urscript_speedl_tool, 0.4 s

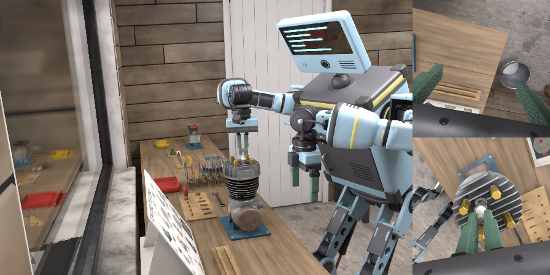R 114 366 1325, 1 100 -2, -100 1 7, 10. L 260 408 1026, -1 100 1, 19 1 -98, 110. Base. Camera 672, -1 23 97, 100 6 0

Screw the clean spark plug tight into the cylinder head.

speedl(in_tool([0.002, -0.006, -0.001, 0.00, 0.00, 0.00]), a=5) # right
rq_move(255) # right
speedl(in_tool([0.000, 0.000, 0.000, 0.00, 0.00, 0.00]), a=5) # left
rq_move(0) # left
set_base([0.000, 0.000, 0.000])
